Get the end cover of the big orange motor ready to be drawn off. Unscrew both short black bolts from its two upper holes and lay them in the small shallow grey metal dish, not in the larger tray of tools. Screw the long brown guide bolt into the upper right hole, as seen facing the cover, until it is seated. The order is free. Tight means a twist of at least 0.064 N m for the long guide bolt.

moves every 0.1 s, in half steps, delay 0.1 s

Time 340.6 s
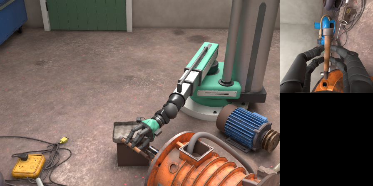C531 R485728522430524433513597521009t518490646i518515646m482513645r482488645e539713586

R500500500
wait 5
R505498493
R511498489498500500500
R514498484
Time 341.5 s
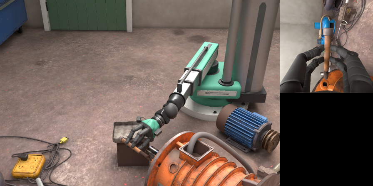C531 R486728521430524433513597521009t518490646i518515646m482513645r482488645e539713585

R516498482
R516500482
R516500484
R513500487
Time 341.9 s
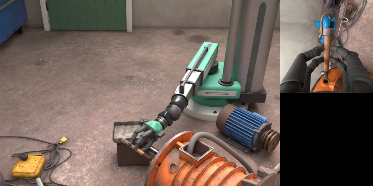C531 R489728518430524433513597520009t518490646i518515646m482513645r482488645e542713582

R509500491
R507500493
R506500495
hold
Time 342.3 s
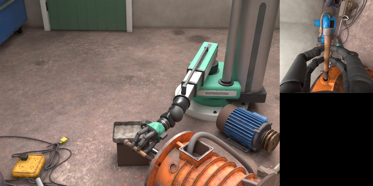C531 R491728515430524433513597521009t518490646i518515646m482513645r482488645e544713580

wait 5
R500498500
R502498498
hold
R504500498
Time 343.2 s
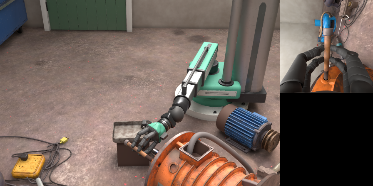C531 R492727515430524433513597520009t518490646i518515646m482513645r482488645e544713579

R504500496
R504498496
R504498498
R502500498
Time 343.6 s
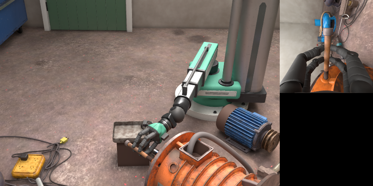C531 R492727514430524433513597520009t518490646i518515646m482513645r482488645e545713579

hold
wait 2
R502498500
R506498495
R507500493
